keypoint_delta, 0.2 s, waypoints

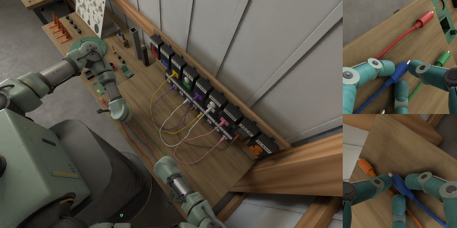R 89 877 -39, 42 77 -49, -49 64 59, 20, tips 0 -20 147, 16 7 146, -16 7 145. L -308 877 432, -41 77 49, -50 -64 58, 21, tips 0 20 147, 16 -7 145, -16 -7 145. Base. Camera 894, 2 91 41, 100 -2 0

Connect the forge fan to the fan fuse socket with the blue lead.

R502506497501498495497504500t500503500i499502501m500502502 L499506502496497503501503498t500497500i500498502m501498502 B500500500
